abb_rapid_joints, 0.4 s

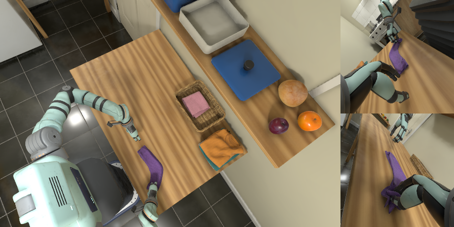R joints 26 67 -62 136 29 -52 59, 321 -149 13, 8 8 -99, 72 68 12, 0, tips 15 36 102, 19 48 105, 3 46 104. L joints 34 57 -39 121 98 -77 -4, 376 151 68, -1 4 -100, -17 99 4, 39, tips 12 -13 104, 18 -65 105, 3 -66 105. Torso joints 255. Base. Camera 345 -118 1221, 23 22 -95, 84 -54 8
T_ROB_R: MoveAbsJ [26.4,67.3,-61.7,136.3,29.2,-51.6,58.6], vmax, fine, tool0;
T_ROB_R: g_MoveTo 0.0;
T_ROB_R: Set_thumb [14.6,35.6,102.3];
T_ROB_R: Set_index [18.5,47.9,105.0];
T_ROB_R: Set_middle [3.3,45.8,103.7];
T_ROB_L: MoveAbsJ [33.9,57.0,-38.5,121.0,97.8,-77.1,-4.2], vmax, fine, tool0;
T_ROB_L: g_MoveTo 39.4;
T_ROB_L: Set_thumb [12.2,-13.5,104.4];
T_ROB_L: Set_index [17.7,-65.2,105.0];
T_ROB_L: Set_middle [3.4,-65.7,105.1];
Set_torso [255.1];
Set_base [0.0,0.0,0.0];

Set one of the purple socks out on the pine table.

T_ROB_R: MoveAbsJ [26.3,67.0,-61.9,135.9,29.1,-51.7,58.5], vmax, fine, tool0;
T_ROB_R: Set_thumb [16.5,57.5,91.1];
T_ROB_R: Set_index [16.2,29.0,95.8];
T_ROB_R: Set_middle [3.5,39.5,100.4];
T_ROB_L: MoveAbsJ [31.1,62.1,-32.4,120.2,106.2,-76.8,-11.0], vmax, fine, tool0;
T_ROB_L: g_MoveTo 39.3;
T_ROB_L: Set_thumb [12.3,-13.3,104.4];
T_ROB_L: Set_index [17.7,-65.2,104.9];
Set_base [0.0,-0.1,0.0];
